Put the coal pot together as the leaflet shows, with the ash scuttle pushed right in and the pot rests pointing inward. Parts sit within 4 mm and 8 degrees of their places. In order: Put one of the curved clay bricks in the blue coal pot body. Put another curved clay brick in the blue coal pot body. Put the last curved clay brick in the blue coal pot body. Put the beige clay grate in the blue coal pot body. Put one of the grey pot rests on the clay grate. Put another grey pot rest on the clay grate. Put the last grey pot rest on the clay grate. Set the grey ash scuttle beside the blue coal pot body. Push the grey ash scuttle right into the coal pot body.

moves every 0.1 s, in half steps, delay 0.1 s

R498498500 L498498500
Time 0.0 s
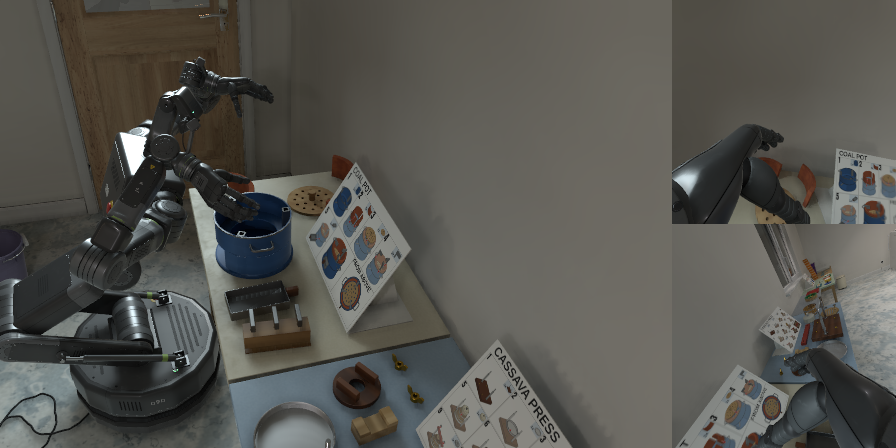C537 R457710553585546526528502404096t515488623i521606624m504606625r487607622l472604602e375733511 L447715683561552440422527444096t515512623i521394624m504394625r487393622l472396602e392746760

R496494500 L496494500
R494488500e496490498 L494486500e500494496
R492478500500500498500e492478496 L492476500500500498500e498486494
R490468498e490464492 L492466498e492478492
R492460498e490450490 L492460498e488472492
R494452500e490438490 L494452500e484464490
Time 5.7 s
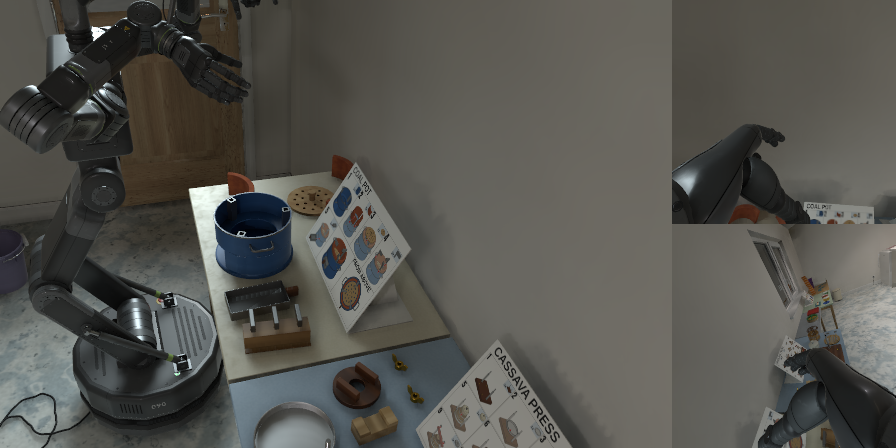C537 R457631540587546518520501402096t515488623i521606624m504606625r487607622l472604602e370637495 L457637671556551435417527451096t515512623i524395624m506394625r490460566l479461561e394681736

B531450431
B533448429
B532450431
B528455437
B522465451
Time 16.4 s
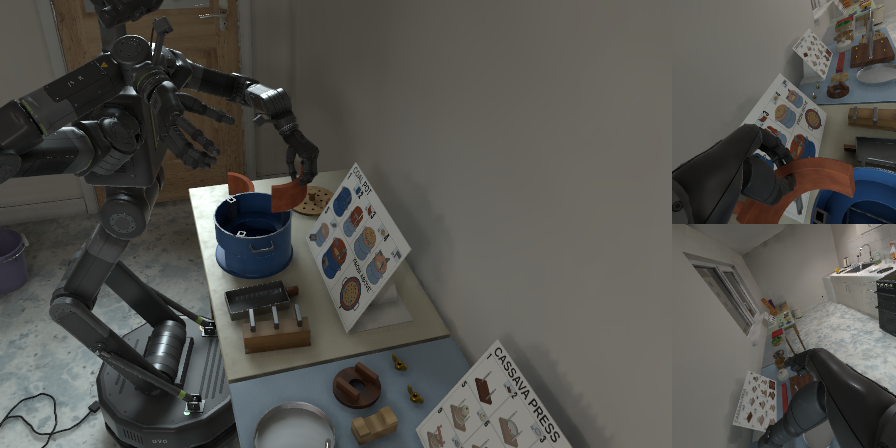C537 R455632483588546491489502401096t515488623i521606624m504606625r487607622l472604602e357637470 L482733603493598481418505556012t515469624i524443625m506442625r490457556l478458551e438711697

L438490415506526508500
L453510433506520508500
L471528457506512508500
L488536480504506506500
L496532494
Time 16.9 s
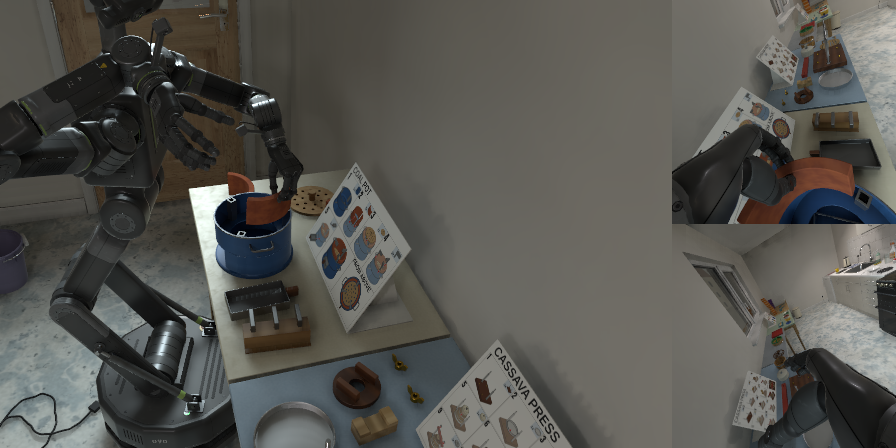C537 R455632483588546491489502401096t515488623i521606624m504606625r487607622l472604602e357637470 L472737588485598487427498568012t515469624i524443625m506442625r490457556l478458551e445713685

L502516500500500502500
L500502502500500502500
hold
hold
hold
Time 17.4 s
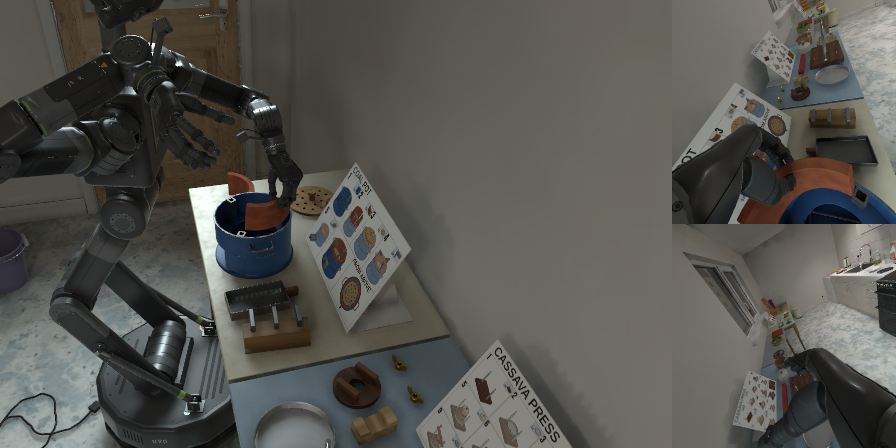C537 R455632483588546491489502401096t515488623i521606624m504606625r487607622l472604602e357637470 L472740588483598487427497568012t515469624i524443625m506442625r490457556l478458551e444714685

hold
hold
hold
hold
L504506502502498504500
L506518502504496506500
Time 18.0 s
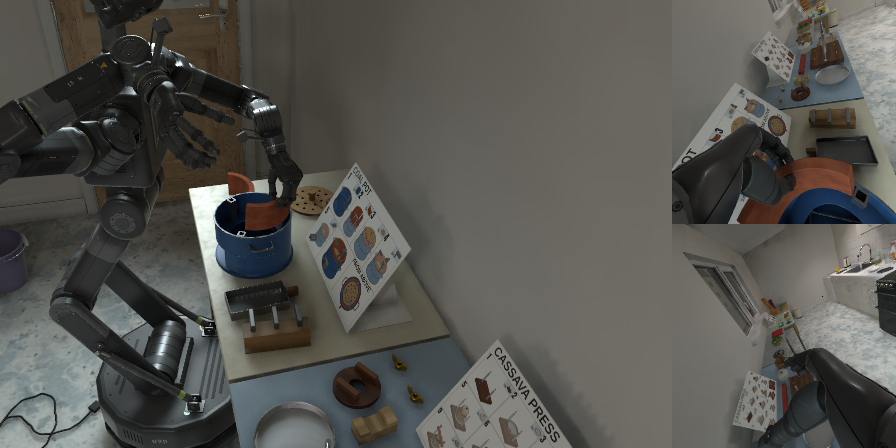C537 R455632483588546491489502401096t515488623i521606624m504606625r487607622l472604602e357637470 L472740588483598487427497568012t515469624i524443625m506442625r490457556l478458551e444714684

L506522500504494506500
L504518500502496504500
L504512500
L502512502498500500500
L500512504496500496500
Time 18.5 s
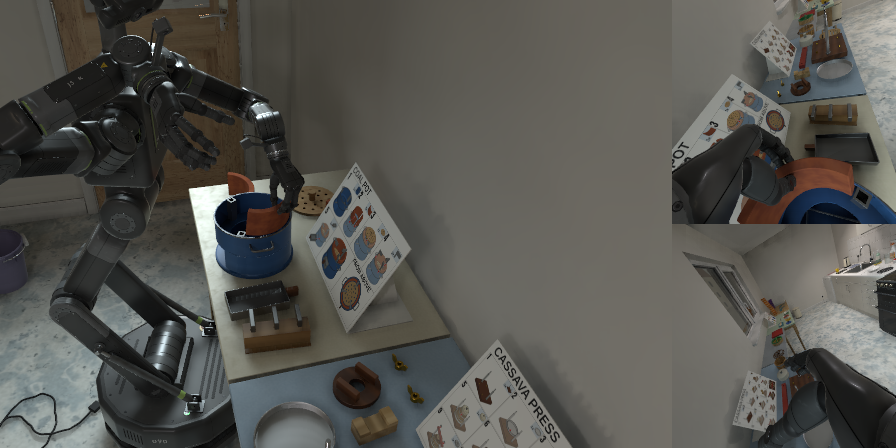C537 R455632483588546491489502401096t515488623i521606624m504606625r487607622l472604602e357637470 L473745587480597488425493566012t515469624i524443625m506442625r490457556l478458551e443716683

L496516508494500492500
L492518510490500490500
L490522512488500488500
L488528514488500488500
L490534512488500488500t504475490i498509497
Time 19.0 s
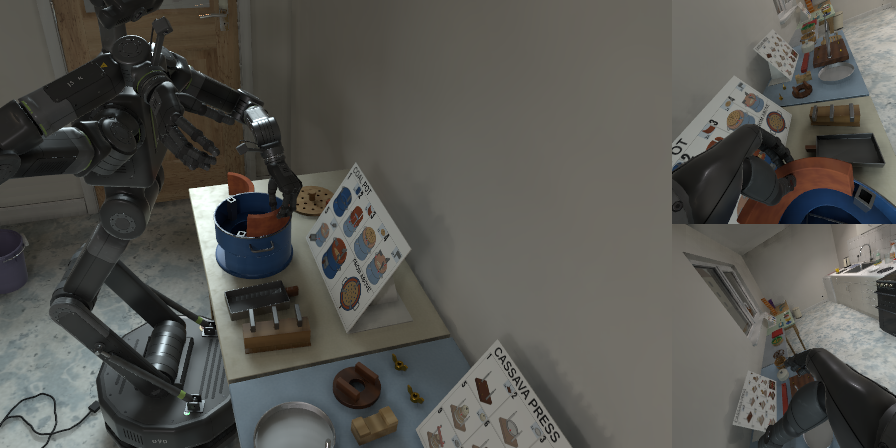C537 R455632483588546491489502401096t515488623i521606624m504606625r487607622l472604602e357637470 L472750589488598481425503566012t515469624i524443625m506442625r490457556l478458551e436721689

L494536508
L498534506496500496500
L500532504
L500528502
L500518502
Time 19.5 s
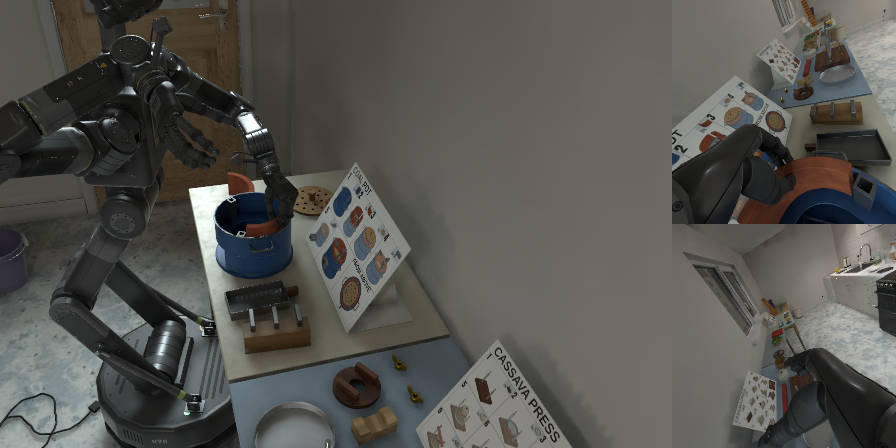C537 R455632483588546491489502401096t515488623i521606624m504606625r487607622l472604602e357638470 L470759590493597477426510566012t515468624i523442625m506442625r490457556l478458551e430725691

hold
hold
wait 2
L502502502t502487496i499505498m500504498
Lt500499500i500501500m500501500
Lt500501500i500499500m500499500
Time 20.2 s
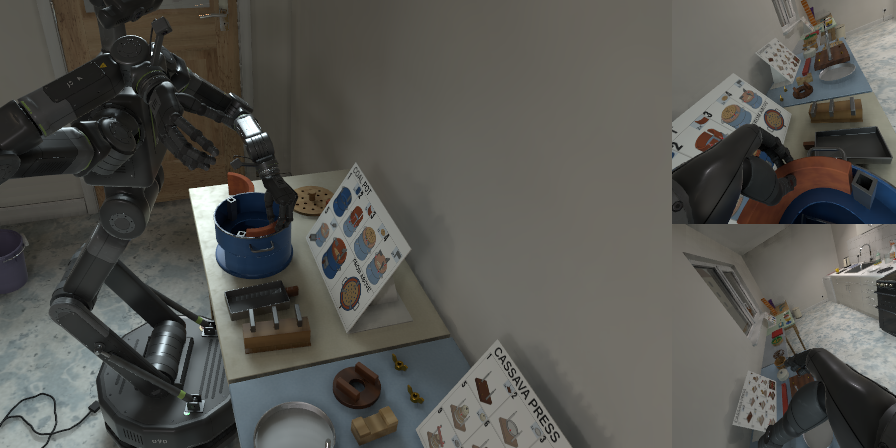C537 R454632483589546491489502401096t515488623i521606624m504606625r487607622l472604602e357637470 L470760589493597477426511566012t515469624i523442625m506443624r490457556l478458551e430726691

Lt500501499i500498500m500498500
Lt500501499i500497500m500497500
Lt500502500i500497500m500496501
Lt500503500i500494500m500492502r500501502l500501503
Lt500501500m500491502r500502506
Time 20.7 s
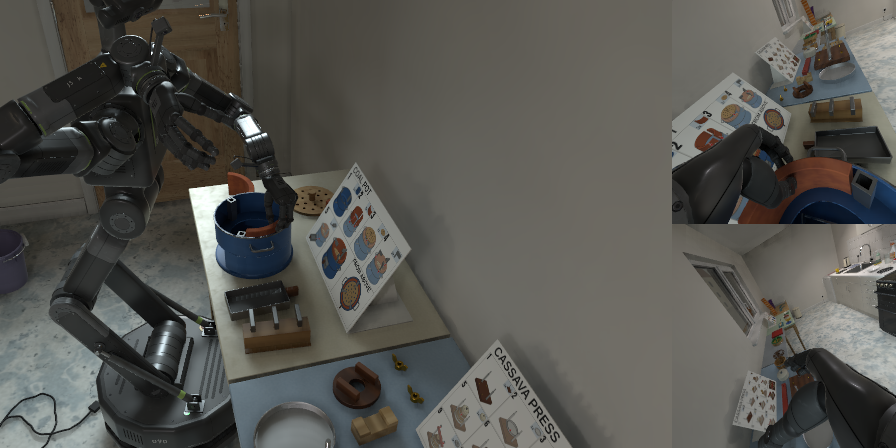C537 R454632483589546491489502401096t515488623i521606624m504606625r487607622l472604602e357637470 L470760590493597477425510566018t515473624i523439625m506441623r490457556l478458551e430726691

Lm500490502r500501505l501502506
L500500502t500499500m500496501l500501503
Lm500501500r500500502l500500503
Lr500500502l500500502
L502500502498500500500r500500502
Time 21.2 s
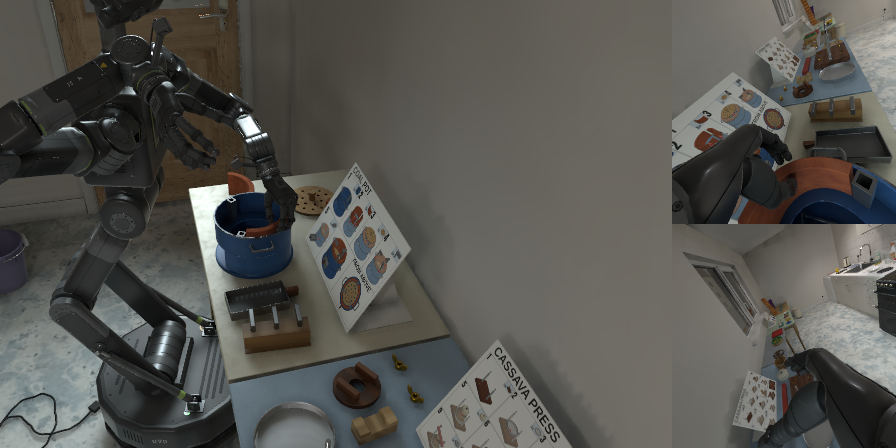C537 R455632483589546491489502401096t515488623i521606624m504606625r487607622l472604602e357638470 L470761590493597477425510566025t515473624i523434625m506433626r490459562l478460557e430726691

Lr500500502
Lr500500502l501500501
L500494502t500503500i500496500m500497500l501500501
L502476502t500505500i500494500m500494500r500501501
L504452506r500501501l500501501
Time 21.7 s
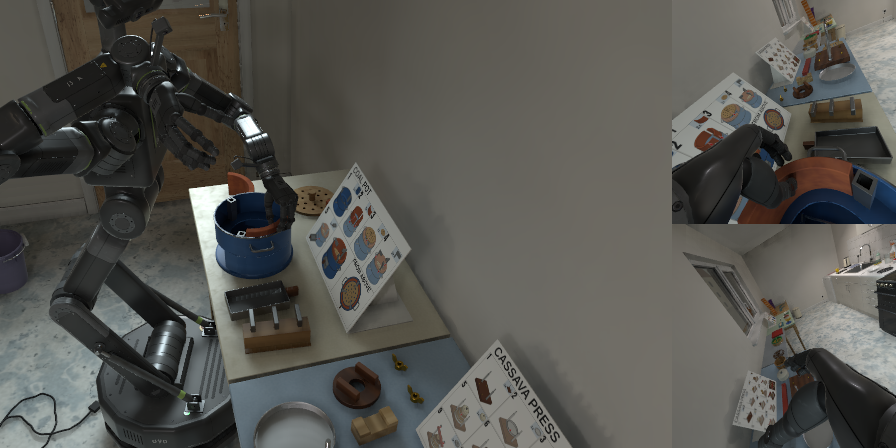C537 R455632483589546491489502401096t515488623i521606624m504606625r487607622l472604602e357638470 L470760590493597476426511566027t515474624i523432625m506432625r490459565l479460559e430725691

L505430524500504496500e520462522
L505420544500508494500e511450544
L506422574500512488500e492436572
L506432596498514486500
L512442610496516484500
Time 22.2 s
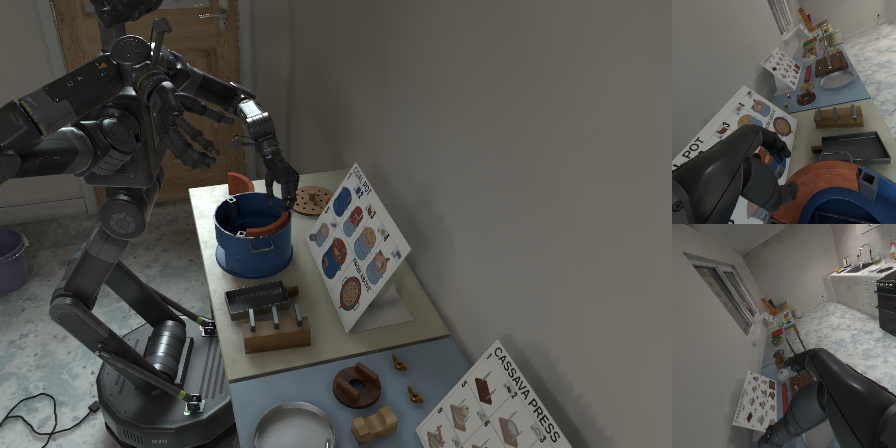C537 R455632483589546491489502401096t515488623i521606624m504606625r487607622l472604602e357637470 L471744599497597477430515570035t515478624i523428625m506428625r490460566l478461560e430713704

L521450615496518484500
L542466611498518484500
L560486605498516486500
L580512592498512488500
L590528580498510490500
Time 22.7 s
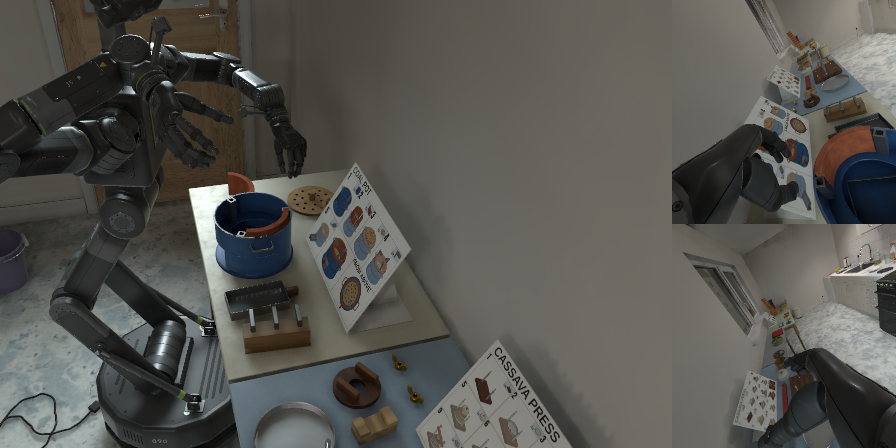C537 R454632484589546491489502401096t515488623i521606624m504606625r487607622l472604602e357638469 L480735625507596475443525578035t515478624i523428625m506428625r490460566l478461560e418699720

L596542572500508492500
L597546566500506492500
L597548562500506492500
L599548564500508492500
L597550562500510490500
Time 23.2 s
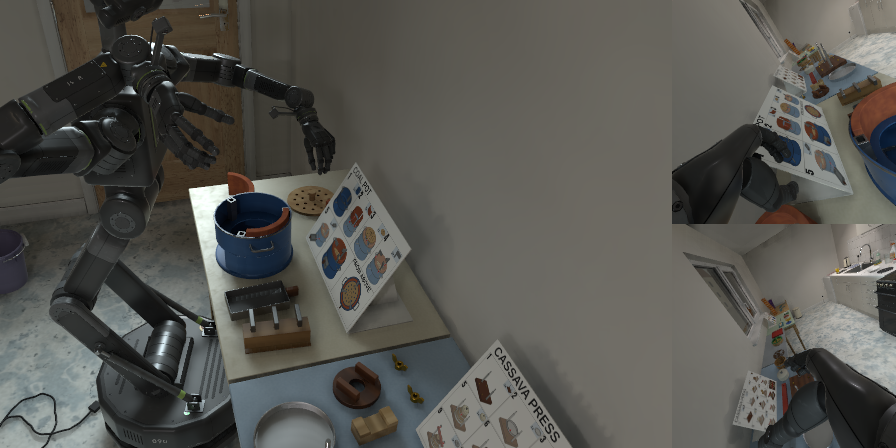C537 R455632484589546491489502401096t515488623i521606624m504606625r487607622l472604602e357638469 L503745642512596473449529581035t515478624i523428625m506428625r490460566l478461560e422704715

L595552554502510488500
L581558528502516480500
L566566501505522474500
L546576481505524472500
L535576477505520474500
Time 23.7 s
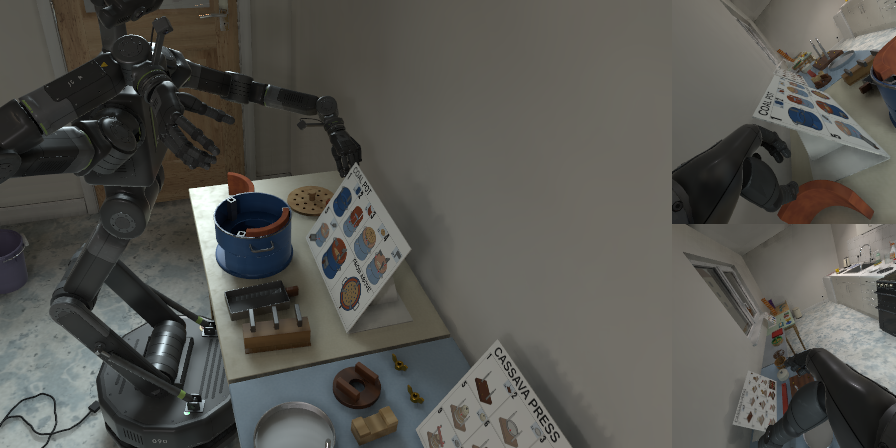C537 R455632484588546491489502401096t515488623i521606624m504606625r487607622l472604602e357637470 L523760650521594472465534587035t515478624i523428625m506428625r490460566l478461560e434714699

L520568482502514482500
L508552492
L502530498500502496500
L500512500
hold
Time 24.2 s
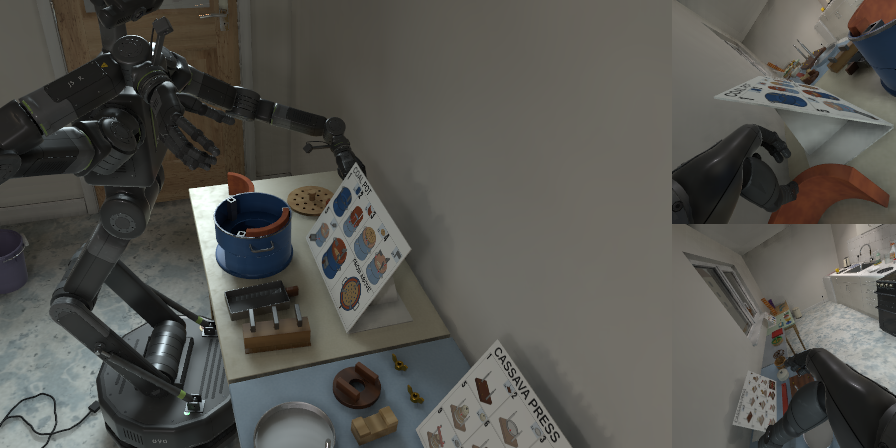C537 R455632483588546491489502401096t515488623i521606624m504606625r487607622l472604602e357637470 L527772646529591471477536590035t515478624i523428625m506428625r490460566l478461560e437719691

hold
hold
L500516502502500500500e506498496
L502534504
L502544502
L502542500
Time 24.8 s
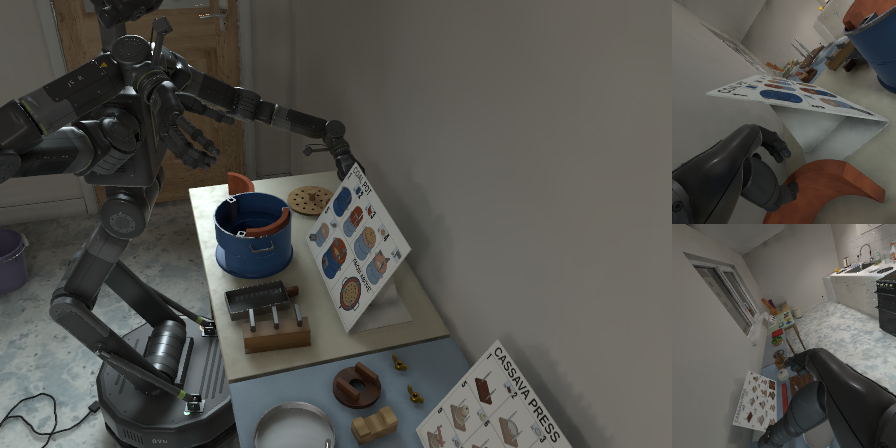C537 R455632484588546491489502401096t515488623i521606624m504606625r487607622l472604602e357637469 L527777647529591472477536591035t515478624i523428625m506428625r490460566l478461560e438719688

L502528500
hold
hold
hold
Lt500498500i500503500m500503500
Lt500495500i500505500m500505500
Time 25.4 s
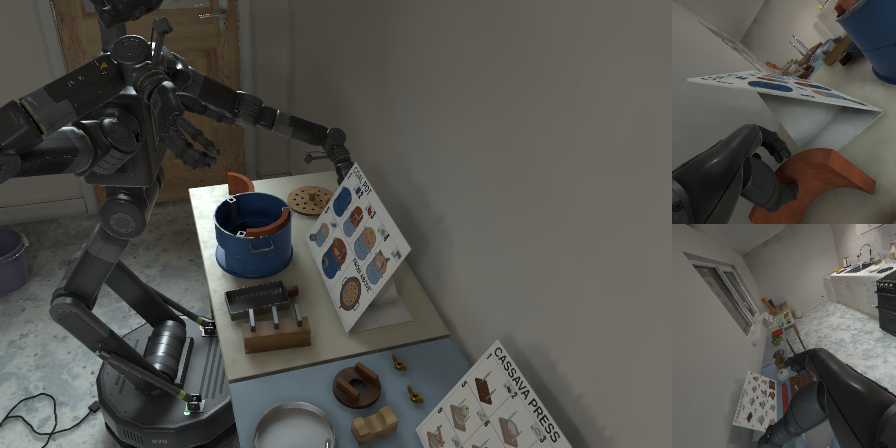C537 R455632484588546491489502401096t515488623i521606624m504606625r487607622l472604602e357637469 L527781647529591472477536590035t515478624i523428625m506428625r490460566l478461560e439720685

Lm500505500
Li500505500m500505500
Lt500497500i500505500m500505500
Lt500497500i500505500m500505500
Lt500497500i500505500m500505500
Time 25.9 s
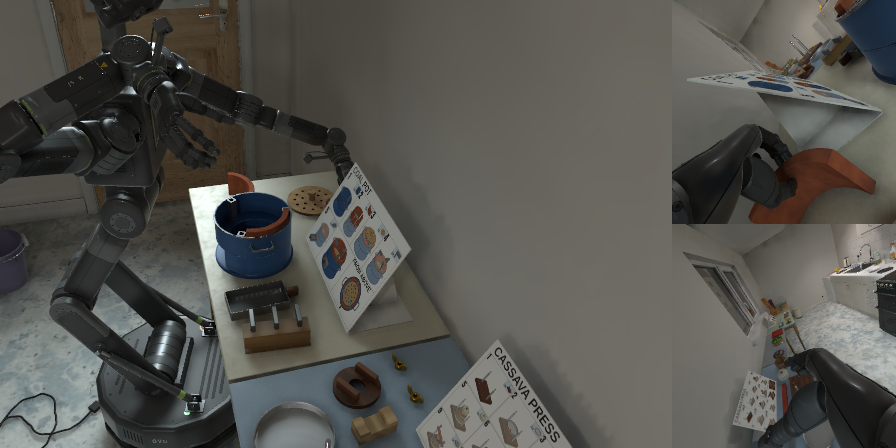C537 R455632484588546491489502401096t515488623i521606624m504606625r487607622l472604602e357637469 L527781647529591472477536591021t515472624i523436625m506436625r490460566l478461560e439720685

Lt500497500i500505500m500505500
Lt500497501i500505500m500501500
Lt500501500i500501499m500502499
Lt501492497i499504498m500505497r500500499l501499499
Lt502483494i499508497m500510496r500500497l501500497
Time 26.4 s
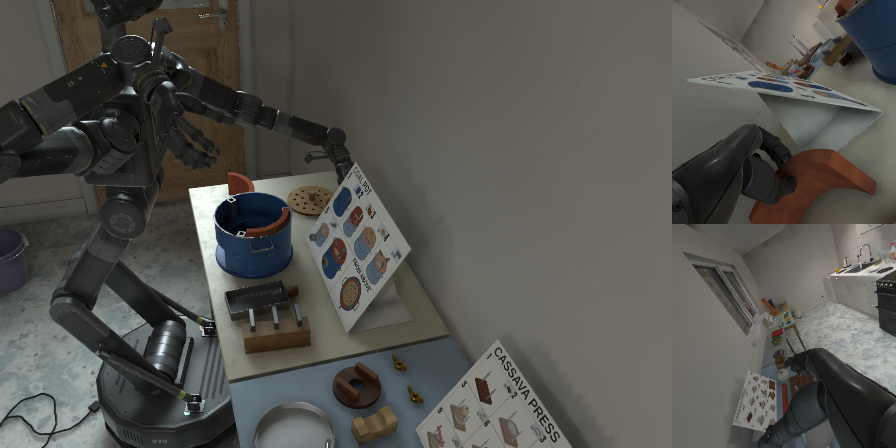C537 R455632483588546491489502401096t515488623i521606624m504606625r487607622l472604602e357637469 L527781647529591472477536591017t515470625i524440626m506439626r490460566l478461560e439720685

L500496502t503476492i498512496m499512495
L500476502t502478492m499512495r500500497l501500497
L496452504500502500500i498512496m499512495r500500497l501499497
L484422504502508500500t502478492
L466406507504516500500t502477491m500508496r500500497l500500498
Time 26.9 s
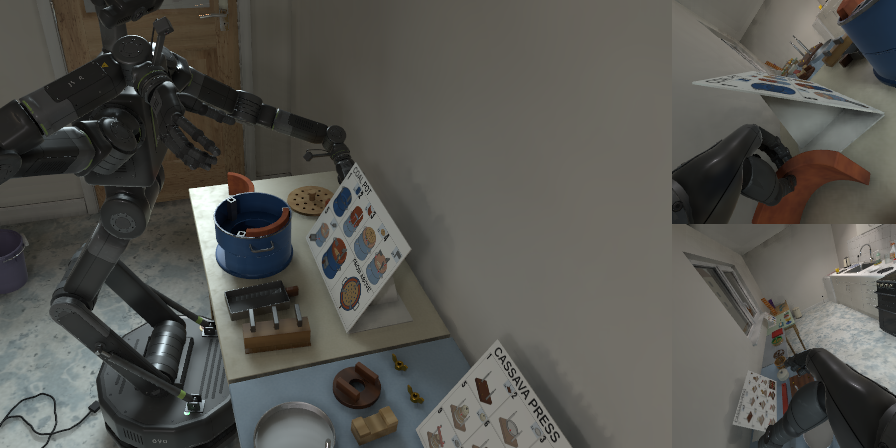C537 R455632484588546491489502401096t515488623i521606624m504606625r487607622l472604602e357637469 L527776647529592472477535591012t516469624i523442625m506443624r490460561l479460555e437718691

L446396511506524500500i498510496r500499497l500500498e474460573
L432398516508532500500e472454571
L422398516508536500500e475452565
L420400516508538500500t501477491r500499498l500499498e475454555
L416404510508540500500e477456547
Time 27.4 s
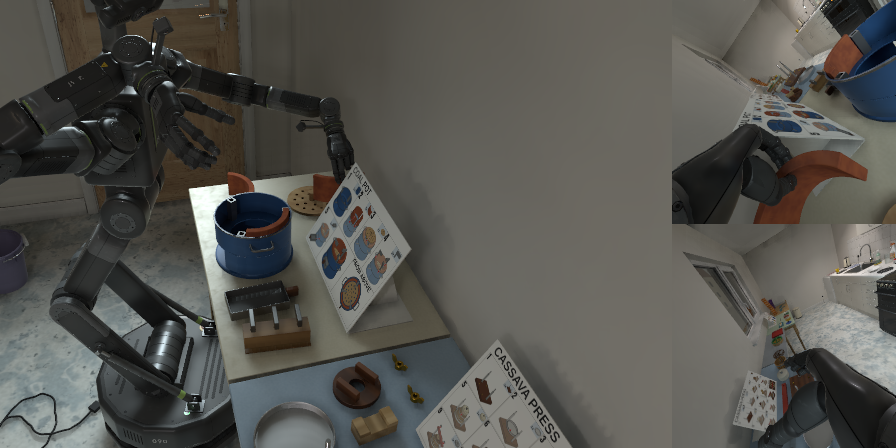C537 R455632484588546491489502401096t515488623i521606624m504606625r487607622l472604602e357637470 L512753650522593472499529596012t516469624i523442625m507442624r490459558l479460553e430709707

L414410506510540500500e481458542
L410422496510542498500m499508497r500499499l500499499e481464534
L408432488510542498500e483468528
L406446478508542498500e486476522
L407460470508542496500e490484516
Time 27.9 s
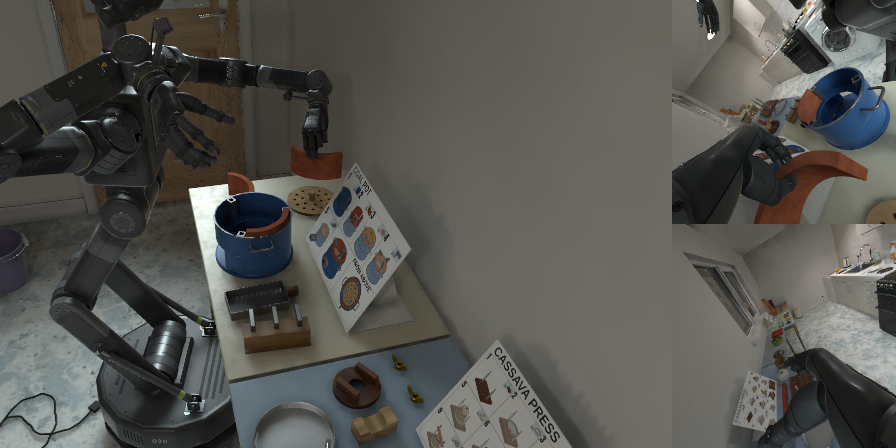C537 R455632484588546491489502401096t515488623i521606624m504606625r487607622l472604602e357637469 L490735649515595474531521593012t516469624i523442625m506442625r490458556l478459551e425700715

L405474460508544496500e492490510
L405484454508542494500
L403496448508542494500
L403504444508542494500
L403506440508542494500
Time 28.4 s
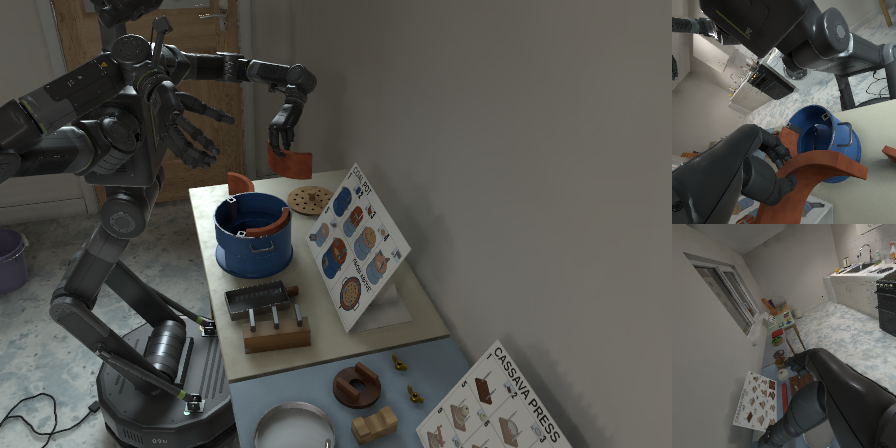C537 R455632484588546491489502401096t515488623i521606624m504606625r487607622l472604602e357637469 L467732639511597477562512578012t516469624i523442625m506442625r490458556l478458551e424700716

L405508440508542494500t500477491r499499499
L403508438506542494500
L403506436506542494500e537518463
L408500426506540494500e551520447
L414492414506536492500e566522425
